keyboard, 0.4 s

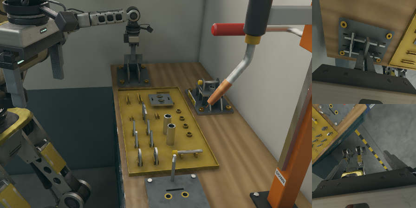R -204 258 500, 0 100 0, -27 0 -96, 110. L -90 544 1398, 1 100 0, 14 0 -99, 6. Base. Camera 653, 2 50 87, 100 -4 0

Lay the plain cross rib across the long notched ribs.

L> f5 w1 x6
